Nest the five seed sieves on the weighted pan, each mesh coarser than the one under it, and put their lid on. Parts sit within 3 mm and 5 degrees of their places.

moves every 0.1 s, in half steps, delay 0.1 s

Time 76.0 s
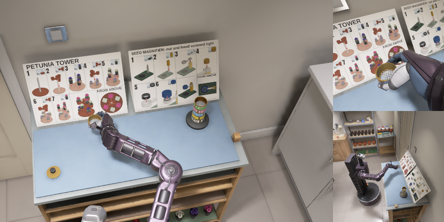C554 R445856493430560538548500588051t513508605i520571605m505572605r492535548l482535543e523840421

R606474519500528500500r499501499
R608474518500530498500
R609472516502530498500
R608472518502530498500
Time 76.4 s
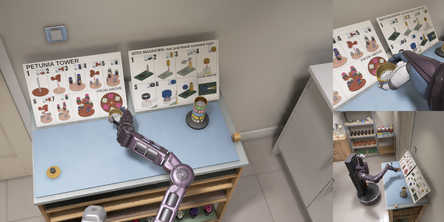C554 R467851498439560551564501576051t513508605i520571605m505572605r491536547l482535543e532838416

R608474518500530500500
R608474518500530500500
R610474518500528500500e529488480
R610474520500528500500e525488480
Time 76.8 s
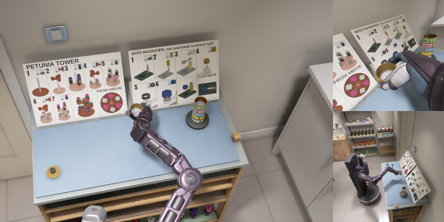C554 R489846502450560563578500562051t513508605i520571605m505572605r491536547l482535543e539837412

R608474520500528500500e519490485
R606476521500526498500e515496487
R608476520500526498500e511496489
R610478520502524500500e509496491
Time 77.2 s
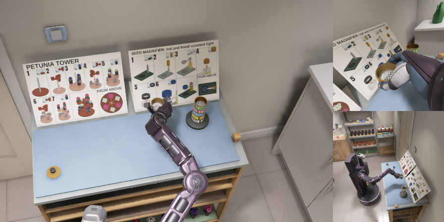C554 R512842507463561570588500547051t513508605i520571605m505572605r491536547l482535543e542835410

R608478520502522500500
R608480518500520500500
R606482519500520500500
R602486519502518500500
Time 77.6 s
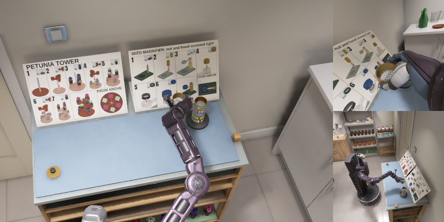C554 R534838511473560575594501533051t513508605i520571605m505572605r491536547l482535543e542834409

R589492518502510498500
R571500515
R549510509
R528514504
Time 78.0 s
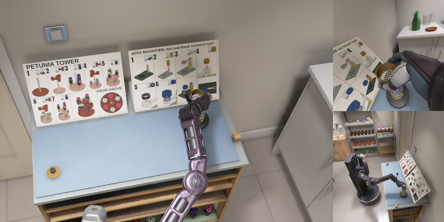C554 R552837515478560577596500528051t513508605i520571605m505572605r491536547l482535543e540835411

R512510501
hold
R496500498500502500500
hold
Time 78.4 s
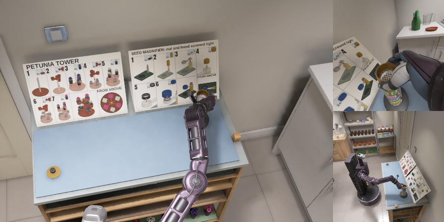C554 R554839516478560577596500528051t513508605i520571605m505572605r491536547l482535543e540836411

hold
hold
Rt500522496m501489498
R498496496
R496494496
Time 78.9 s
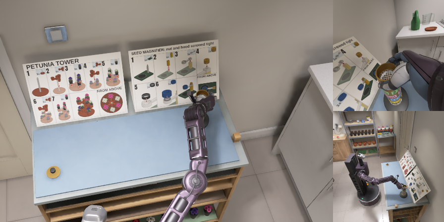C554 R554840516479560577596500527051t512508604i520571605m505572605r491536547l482535543e540836411

hold
R496496498
Rt503522497
hold
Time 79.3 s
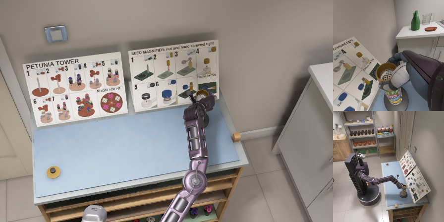C554 R554839515479560577596500527051t511508604i520571605m506572605r491536547l482535543e540836411

hold
R498508498
R496516498
R498520498
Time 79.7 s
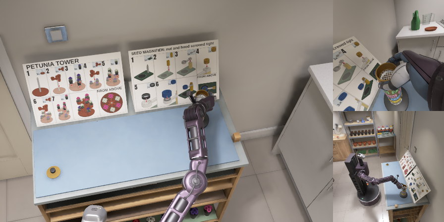C554 R554841516478560577596500527051t512508604i520571605m506572605r491536547l482535543e541837411

R498516496
R498512498
R498510498
R498508500
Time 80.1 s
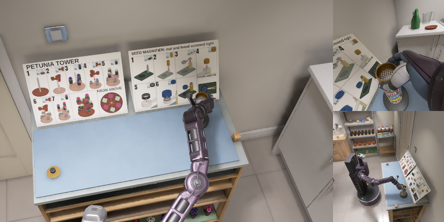C554 R554844516479560577596500527051t512508604i520571605m506572605r491536547l482535543e542838410

R498506498
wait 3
Rt501517499i499492500m499492499
R498498498t500506500i500497500m500497500
Rt500499500i500501500m500501500
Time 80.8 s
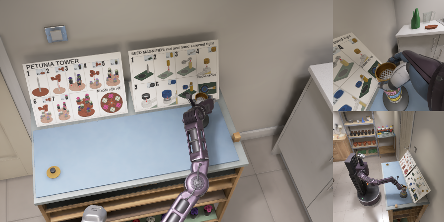C554 R554845516479560577596500527053t513507604i520572605m506573605r491536547l482535543e542839410

R498494498t500497500i500503500m500503500
R499488492t500495500i500505500m500505500
R503478480t500483499i500516500m500517500r500499503l500499503
R503470462t500486499i499511500m500513500
R498466444t500491499m500508500r500498506l501498505
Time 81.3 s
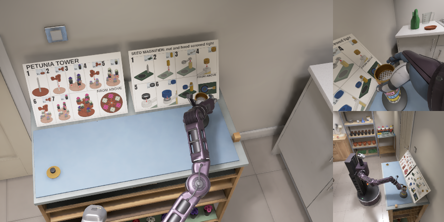C554 R554842512479560577596500527081t513493604i520586605m506587605r491535549l481534545e545837408

R477474427500498500500i499501500r500500504l500500503
R454484415500496500500i500503499r500500503
R430496415500492500500m499499500r500500502l500500501
R414502420498486498500l501500501e535496455
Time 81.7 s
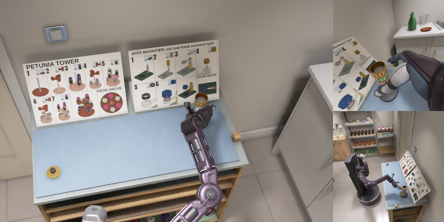C554 R547838497477560577596500529081t513491604i519585606m506587605r491534553l481534548e556837397

R403510429498482498500r500500502e523480460
R397514435498480498500l500500501e514466465
R395518439496478498500r500500501e504460472
R394518443496476498500e496456478
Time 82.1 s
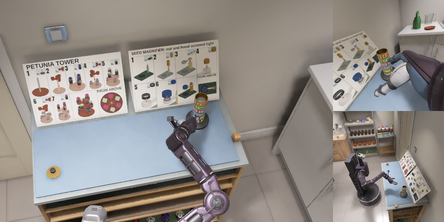C554 R528841484469561573591498541081t513491604i519585606m505587605r491534555l481534549e559832390

R392520445496476498500l501500501e491462487
R392520449496476498500e488470497
R390522452496474498500e482470503
R390520454496472498500l500499500e479470510
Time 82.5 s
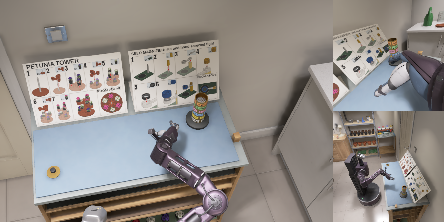C554 R506845474458563566584498555081t513491604i519585606m505587605r491534555l482534550e556825389

R390520454498472498500e475474516
R393520455498472498500
R391520458498472498500
R389522460496472498500
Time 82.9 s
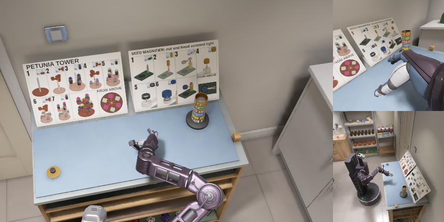C554 R484849464448564556572498570081t513491604i519585606m505587605r491534555l482533550e550820394

R389522460496474498500e450480536
R389522460498474498500e444478536
R389520460498474496500e439480538
R389520462498474496500e435484541
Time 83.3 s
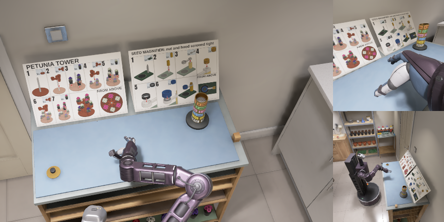C554 R462854456440566544558498581081t513491604i519585606m505587605r491534555l482533550e539816401

R389522464498474498500e429488541
R387522464498476500500e423490540
R389522464498478498500
R387522464498478498500
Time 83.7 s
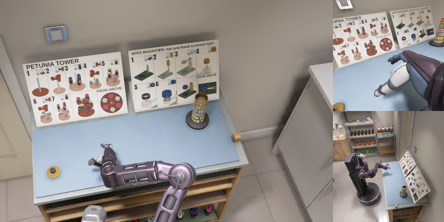C554 R440858449435568533544499590081t513491604i519585606m505587605r491534555l482533550e523814409

R389522464498480498500
R391522466498482500500
R404518471500488500500e413500516
R418516474500492500500
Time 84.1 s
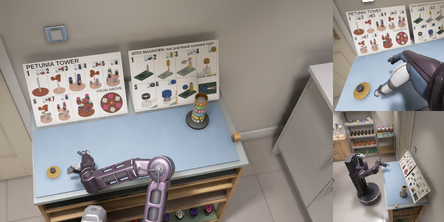C554 R419863442432569524533500594081t513491604i519585606m505587605r491534555l482533550e505815415

R438514480500496500500
R455512487t499500500
R477508494
R492502497
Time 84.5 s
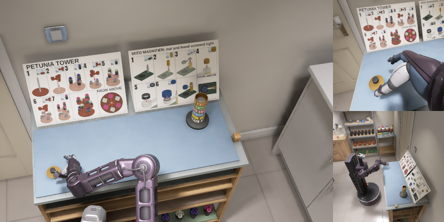C554 R409865439431569523532500595081t513491604i519585606m505587605r491534555l482533550e495816416

hold
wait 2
R500500500
R502502500
hold
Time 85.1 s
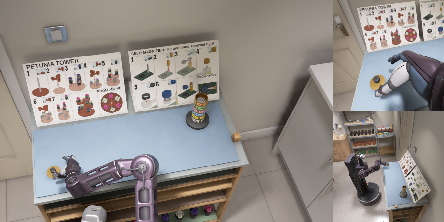C554 R409865439431569523532500595081t512491604i519585606m505587605r491534555l482533550e495816416

hold
hold
R490512503t500508501i500497500m500494500
R480524505t500514501i500490500m500488500
R470538508m500488500
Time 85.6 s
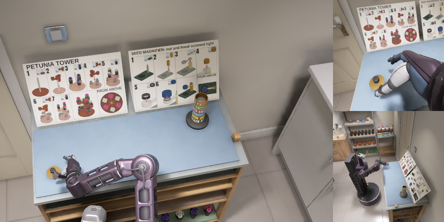C554 R409867440431569523532500595075t512495604i519583606m505584605r491534555l482533550e493818417

R467542508t500504500m500495500e465540518
R467544510t500501500i501503499e470556524
R469540510t500507500i500501500m500496500e474562524
R474534508t500502500i500497500m500497500e479550518
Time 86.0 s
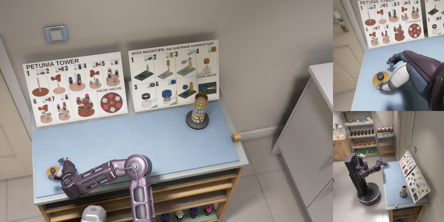C554 R402875442431569523532500595060t513503605i520577606m505576605r491534555l482533550e487827421

R480524503t500506500i500496500m500497500e485540513
R490512501t500498500m501500500
R496504500i500499500
hold
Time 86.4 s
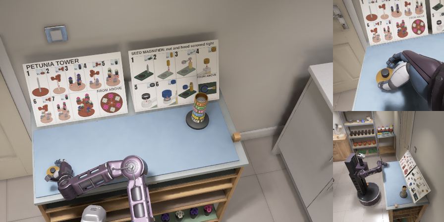C554 R399880443431569523532500595053t513508605i520574606m505573605r491534555l482533550e485833423

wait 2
Rt500510500i500490500m499488500
hold
Rt500510500i500490500m500488500
Rt500510500i500487500m500502500
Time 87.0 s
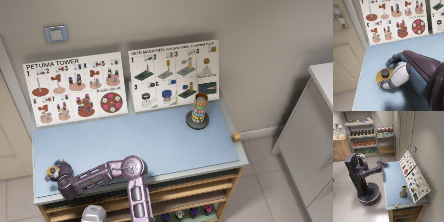C554 R399880443431569523532500595038t512514605i520565606m505563606r491534555l482533550e485833423

Rt500511500i500487500
Rt500501499i500499499m500496499
Rt501504498i500502499m500491498r500500498l501500499
Rt501509496i499501498m500487497l501500498
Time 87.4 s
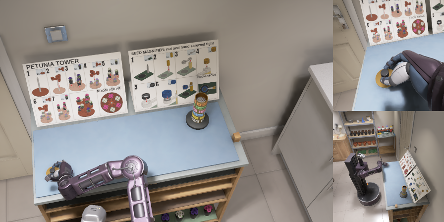C554 R399880443431569523532500595028t512519605i520555605m505565606r491534555l482533550e485833423

R502490500t501512497i499497499r500500498
R508476501t501511498i499494499m500492499r500500498l501500498
R523460508i500494499r500500498l501500498e528468492
R543452517500504500500t500508498i500493499m500494499r500500498e543446483
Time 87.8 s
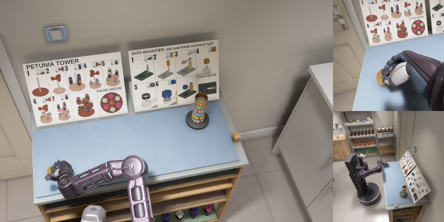C554 R400877444431569523532500595017t513526603i519555605m505555604r491534553l483533547e487830422

R568450529500508500500t501510497m500493498r500500498l500500498e563446482
R587452538500512500500t501511497i499493499r500500498l500500498
R597456543500514500500t501512497r500500498
R599460545500516498500i499493498m499493498r500501498l500501498e583466476
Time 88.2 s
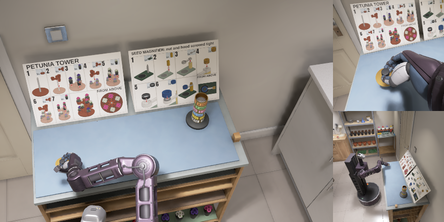C554 R415867450433569527537500593016t513525604i520554605m506553605r492534550l482533545e502821419

R601460545500518498500e578458464
R601462543500520500500e574466465
R603464545500522500500t501513496m500494498r500501498l500501499
R606464547500524500500
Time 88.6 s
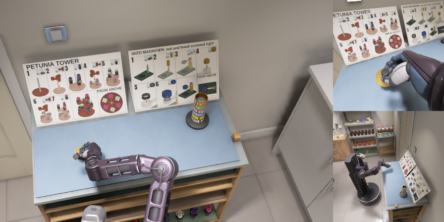C554 R438859461437569536550500587016t513525604i519553605m505552605r492535548l482534543e518815412

R604466547500524498500
R604464547500524498500
R604466547500524498500
R604466547500524500500e548500469
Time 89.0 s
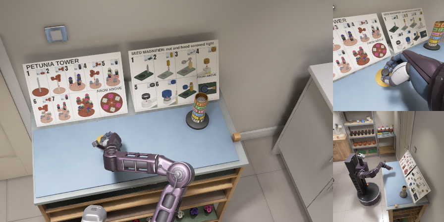C554 R457853469443569544562500579016t513525604i519553605m505553605r492535547l482534543e531816407

R602468547502524500500e542500471
R601466545502524500500e536502475
R601468545502526498500e533504480
R604468547500526498500e527506482
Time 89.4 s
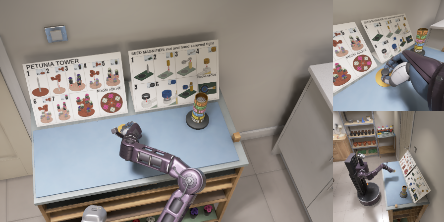C554 R478846479451569553574500567016t513525604i519553605m505553605r492535547l482534543e538816402

R602470547500524500500e521506486
R604468547500524500500
R604468547502524500500
R602470547502524498500
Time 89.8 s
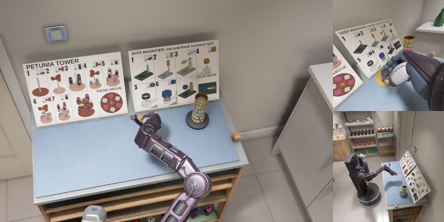C554 R499840489461569560584500554016t513525604i519553605m505553605r492535547l482534543e542817400

R602470547502522498500
R604470547500522500500
R604472549500520500500
R602472549502520500500
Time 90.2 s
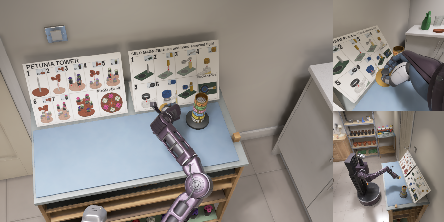C554 R524834500471569566592500539016t513525604i519553605m505553605r492535547l482534543e541819401

R602476549502518500500
R600478547502516500500
R591486544502512498500
R579492541502508498500
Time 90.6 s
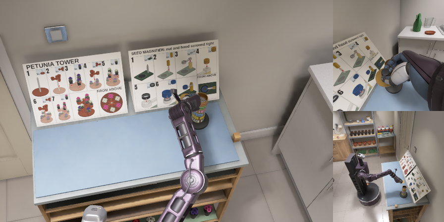C554 R542831509478569569595501530016t513525604i519553605m505553605r492535547l482534543e535822408

R560504530
R535514520
R519516509
hold
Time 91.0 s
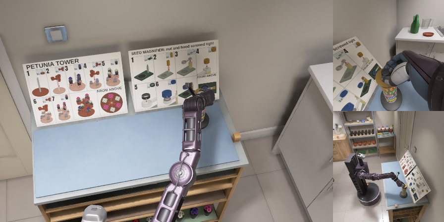C554 R554833515480569569596500528016t513525604i519553605m505553605r492535547l482534543e528827414

hold
R496498498500502500500
hold
hold
